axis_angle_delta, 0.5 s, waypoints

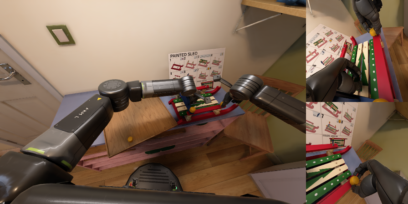R 457 -373 135, 0 0 -100, 71 -70 0, 24, tips 13 27 125, 24 68 125, 6 65 125, -10 42 56, -22 42 51. L 497 -213 79, 0 0 -100, -71 70 0, 15, tips 15 -32 124, 24 -62 126, 6 -62 125, -10 -40 66, -21 -39 60. Base. Head 3 49. Camera 85 3 580, 63 4 -77, 5 -100 0

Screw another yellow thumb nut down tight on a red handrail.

right position: 0.1 -0.1 -0.1; rotation: 0.00 0.01 1.00 51.1; gripper: 3.3; thumb: 0.2 -0.5 0.0; index: 0.0 0.3 0.0; middle: 0.0 0.5 0.0; ring: 0.0 0.0 0.5; little: 0.0 -0.1 0.4
left position: -0.2 0.2 -1.8; rotation: 0.86 0.35 0.38 0.4; gripper: 2.8; thumb: 0.3 1.2 0.2; index: 0.0 0.0 0.0; middle: -0.1 -0.1 0.0; ring: 0.0 0.0 -0.1; little: 0.0 0.0 -0.1
base: 0.0 0.0 0.0
